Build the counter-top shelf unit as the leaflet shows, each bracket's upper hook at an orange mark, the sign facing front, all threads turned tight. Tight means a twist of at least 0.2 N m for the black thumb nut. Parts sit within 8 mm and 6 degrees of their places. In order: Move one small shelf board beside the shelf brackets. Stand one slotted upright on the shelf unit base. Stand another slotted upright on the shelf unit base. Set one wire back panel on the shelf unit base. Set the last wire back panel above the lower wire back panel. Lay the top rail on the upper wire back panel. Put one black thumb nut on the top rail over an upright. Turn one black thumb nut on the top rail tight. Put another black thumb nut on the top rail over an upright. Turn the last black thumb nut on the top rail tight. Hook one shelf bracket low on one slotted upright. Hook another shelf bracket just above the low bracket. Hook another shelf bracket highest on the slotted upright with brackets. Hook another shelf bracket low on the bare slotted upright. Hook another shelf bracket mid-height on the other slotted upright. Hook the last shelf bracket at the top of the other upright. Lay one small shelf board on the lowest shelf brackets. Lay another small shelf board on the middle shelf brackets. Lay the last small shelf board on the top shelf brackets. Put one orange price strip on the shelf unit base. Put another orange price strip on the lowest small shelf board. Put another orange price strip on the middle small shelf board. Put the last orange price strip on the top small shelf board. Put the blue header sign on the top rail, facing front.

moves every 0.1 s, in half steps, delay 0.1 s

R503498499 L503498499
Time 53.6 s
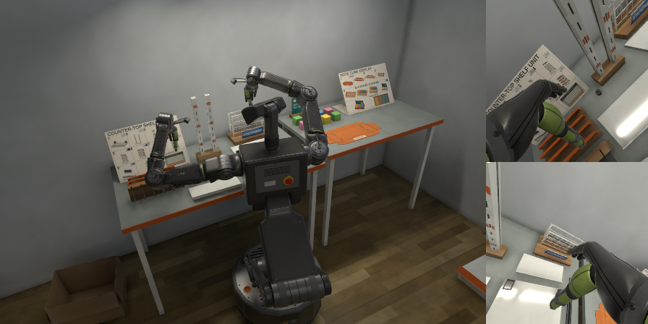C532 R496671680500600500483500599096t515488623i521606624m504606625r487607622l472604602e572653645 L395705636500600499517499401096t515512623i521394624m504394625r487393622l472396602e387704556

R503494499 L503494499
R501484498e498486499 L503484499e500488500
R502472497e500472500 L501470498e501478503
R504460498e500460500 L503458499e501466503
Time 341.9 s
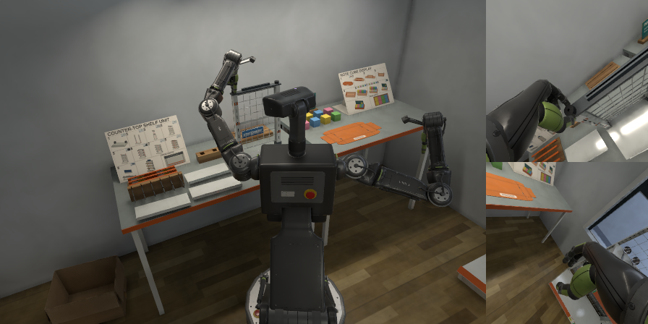C532 R692691568505600507559491580042t515518624i524575625m506575625r490540566l479539559e668698491 L479646668499600500531500405009t515470624i516436626m506456569r490458561l479459556e453639589

Lt496485496i505515495
Lt497484497i505515496
Lt498483497i503515496
Lt500483497i501516496
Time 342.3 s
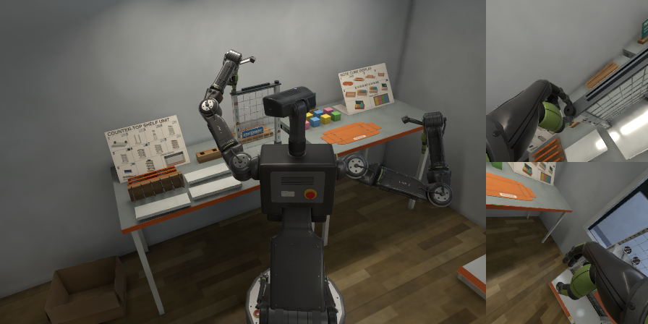C532 R692691568505600507559491580042t515518624i524575625m506575625r490540566l479539559e668698492 L479646668499600500532500405005t507467624i525438626m506456569r490458561l479459556e453639589

Lt502484497
Lt496499500i504502500
Lt495502500i504499499
Lt497504500i503497499
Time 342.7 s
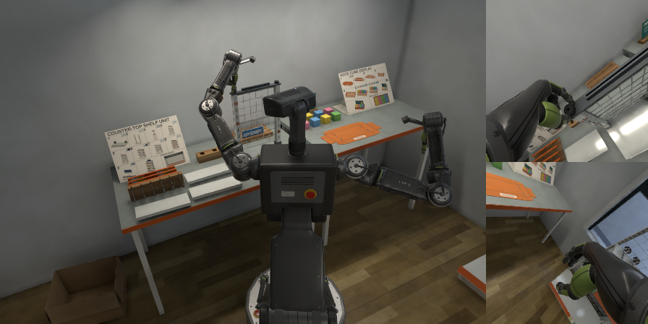C532 R692691568505600507559491580042t515518624i524575625m506575625r490540566l479539559e668698492 L479646668499600500532500405002t501465624i530440626m506456569r490458561l479459556e453639589

Lt502506500i497494500
L498500499t510508500i490492500
Lt516507500i485493500
Lt514503500i488497500
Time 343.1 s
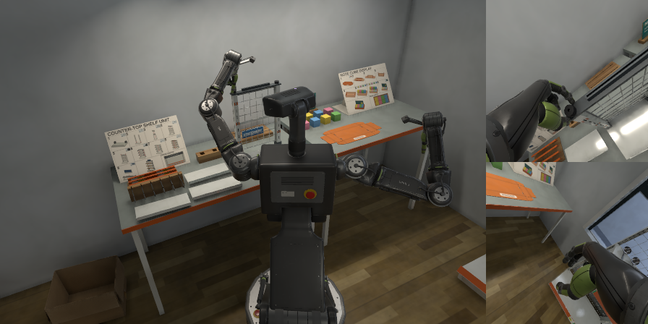C532 R692691568505600507559491580042t515518624i524575625m506575625r490540566l479539559e668698492 L479646668499600500532500405013t509472624i522432625m506456569r490458561l479459556e453639589

Lt509497499i494504500
Lt503489498i499512499
Lt501485497i502516497
Lt497486497i502514496
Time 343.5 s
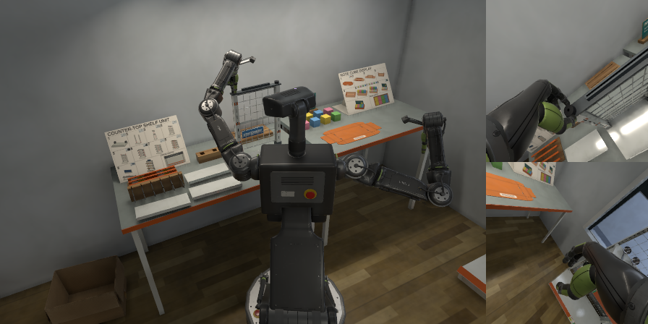C532 R692691568505600507559491580042t515518624i524575625m506575625r490540566l479539559e668698492 L479646668499600500531500405009t516470624i516435626m506456569r490458561l479459556e453639589

Li502514496
Lt497486496i503514495
Lt497485496i504514495
Lt497484496i505515495
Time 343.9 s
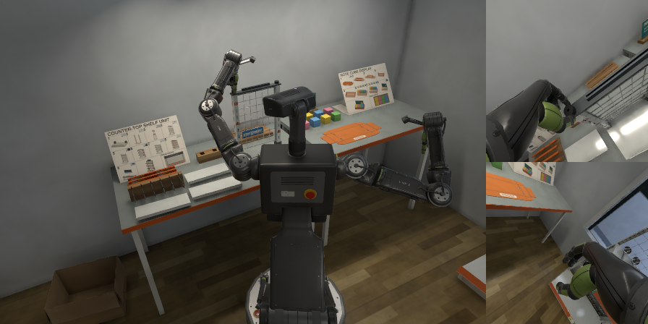C532 R692691568505600507559491580042t515518624i524575625m506575625r490540566l479539559e668698491 L479646668499600500532500405009t513470624i518436625m506456569r490458561l479459556e453639589

Lt496483497i504515496
Lt498483497i503516496
Lt499483497i501516496
Lt502483497i500516495
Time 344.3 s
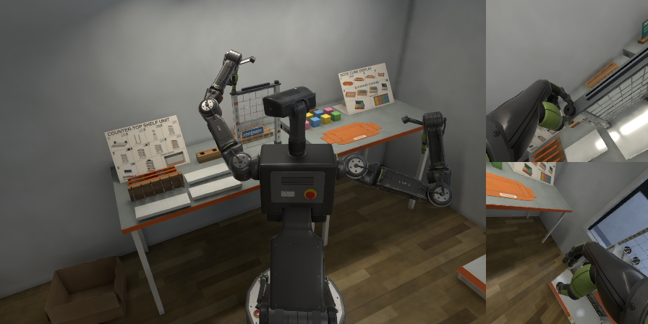C532 R692691568505600507559491580042t515518624i524575625m506575625r490540566l479539559e668698491 L479646668499600500532500405003t505466624i526439626m506456569r490458561l479459556e453639589

Lt496497499i503503499
Lt495501500i504500500
Lt496503500i503498500
Lt500505500i499496500
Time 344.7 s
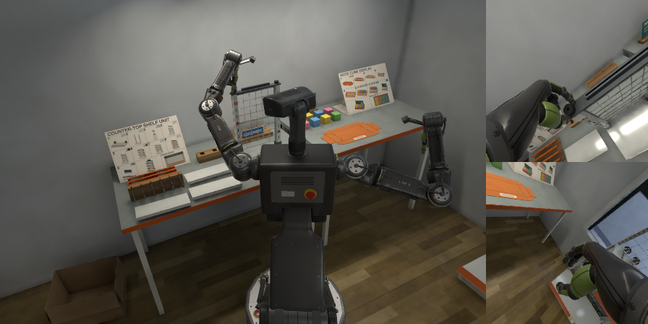C532 R692691568505600507559491580042t515518624i524575625m506575625r490540566l479539559e668698492 L479646668499600500532500405004t499466624i531439626m506456569r490458561l479459556e453639589

Lt508507500i493493500
Lt514508500i486493500
Lt515506500i486495500
Lt510500499i491501499
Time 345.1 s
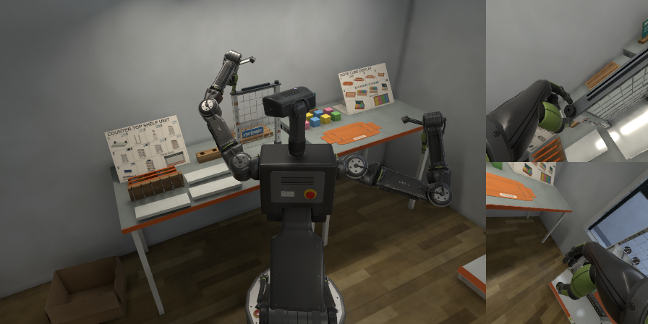C532 R692691568505600507559491580042t515518624i524575625m506575625r490540566l479539559e668698492 L479647668499600500532500405015t512473624i519431626m506456569r490458561l479459556e453639589

Lt505492498i497509498
Lt502485497i501515497
Lt498485497i502515497
hold
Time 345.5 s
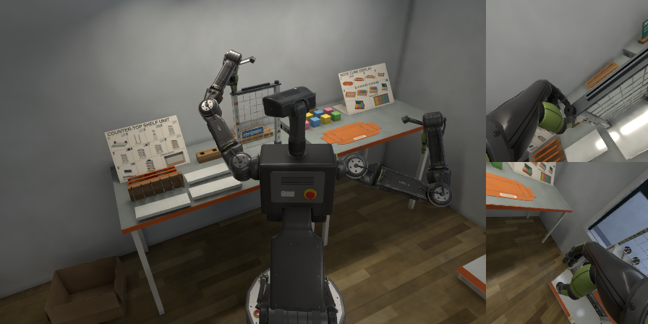C532 R692691568505600507559491580042t515518624i524575625m506575625r490540566l479539559e668698492 L479646668499600500532500405010t516470624i515435626m506456569r490458561l479459556e453639589

hold
Lt498487496i503514496
hold
Lt498486496
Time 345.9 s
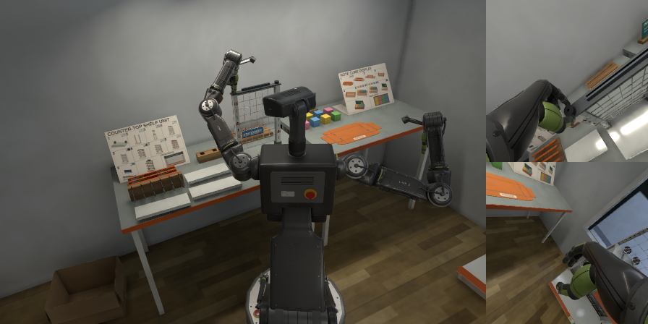C532 R692691568505600507559491580042t515518624i524575625m506575625r490540566l479539559e668698491 L479646668499600500532500405009t513470624i517435626m506456569r490458561l479459556e453639589

Li503514495
hold
Lt500485497i502514496
Lt500499500i501500500
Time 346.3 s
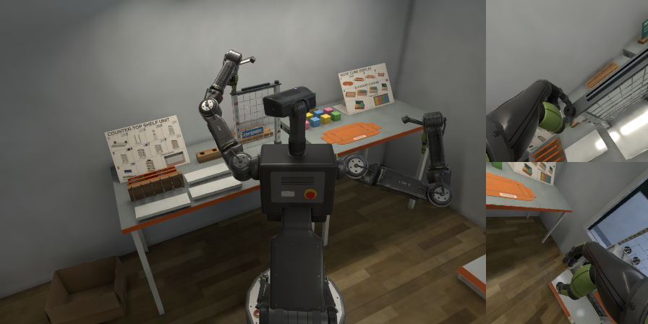C532 R692691568505600507559491580042t515518624i524575625m506575625r490540566l479539559e668698492 L479646668499600500532500405008t509469624i520436625m506456569r490458561l479459556e453639589

Lt500502500i501498500
Lt500504500i502496500
Li500497500
Lt503503500i498497500
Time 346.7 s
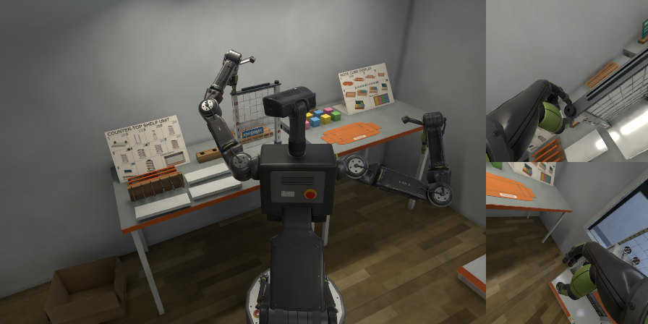C532 R692691568505600507559491580042t515518624i524575625m506575625r490540566l479539559e668698492 L479646668499600500532500405013t509472624i521433625m506456569r490458561l479459556e453639589

Lt506502500i495498500
Lt507501500i494499500
Lt505499500i496501500
Lt503494499i499507499
